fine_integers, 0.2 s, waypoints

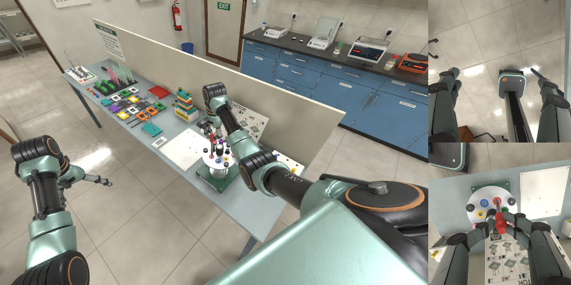R 629 -311 323, 6 1 -100, 96 26 6, 10, tips 0 -14 145, 12 13 146, -12 13 147. L 603 218 321, 0 0 -100, 0 -100 0, 126, tips 0 75 145, 12 -74 147, -12 -74 147. Base. Head -29 47. Camera 125 -39 907, 59 -33 -74, -49 -87 0
62920,-31113,32317,18831,24633,723,1015,0,-1442,14502,1151,1310,14636,-1152,1256,14654,60278,21825,32095,31398,-2,46,12610,0,7514,14545,1151,-7408,14653,-1151,-7408,14653,0,0,0,-5089,8274

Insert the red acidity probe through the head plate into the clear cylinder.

62735,-30754,31887,18765,24563,466,0,0,-416,14127,1152,525,14349,-1151,403,14350,60235,21822,32131,31400,-4,63,12610,0,7516,14543,1152,-7410,14652,-1152,-7410,14652,6,-4,-2,-5115,8265
